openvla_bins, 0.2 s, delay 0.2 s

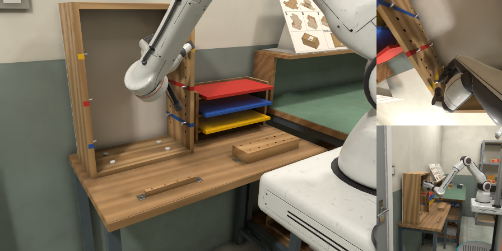R -14 -254 986, 63 -61 48, -64 -6 77, 9, tips 24 45 154, 25 89 156, 9 62 105, -14 57 94, -31 56 84. Base. Camera 480, 0 -94 -35

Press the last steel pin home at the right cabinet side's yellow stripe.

120 130 124 128 128 128 19 128 128 128 128 128 128 128 128 128 128 128 128 128 128 128 128 128 128
